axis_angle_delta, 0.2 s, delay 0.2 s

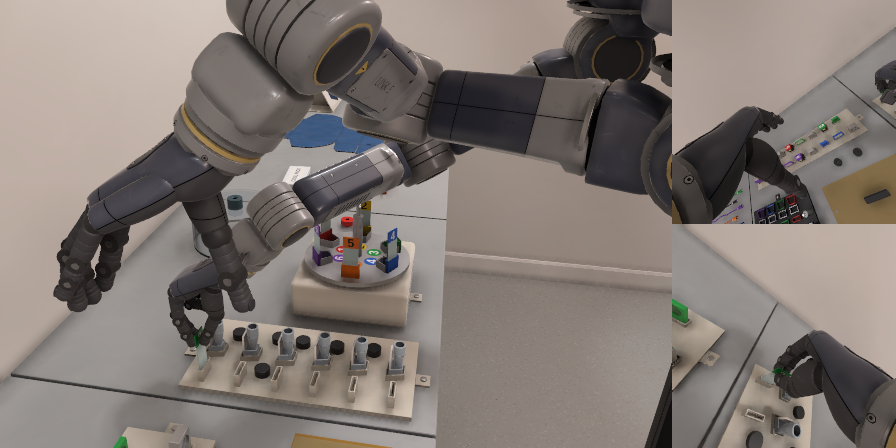R 620 47 78, 6 0 -100, 100 -5 6, 0, tips 15 39 124, 23 52 125, 7 53 125, -10 40 65, -21 40 59. L 497 344 359, 0 0 -100, -100 0 0, 96, tips 15 12 123, 21 -106 124, 4 -106 125, -13 -107 122, -28 -104 102. Base. Camera 302 710 612, 16 -88 -44, -98 -18 1

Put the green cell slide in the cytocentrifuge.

right position: -1.6 -2.0 6.6; rotation: 0.01 -0.01 1.00 3.3; thumb: 0.1 1.1 -0.3; index: -0.1 -0.5 -0.2; middle: -0.1 -0.7 -0.3; ring: 0.0 0.0 -0.4; little: 0.1 0.1 -0.4
left position: 0.0 0.0 0.0; rotation: 0.41 -0.91 -0.08 0.1
base: 0.0 0.0 0.0
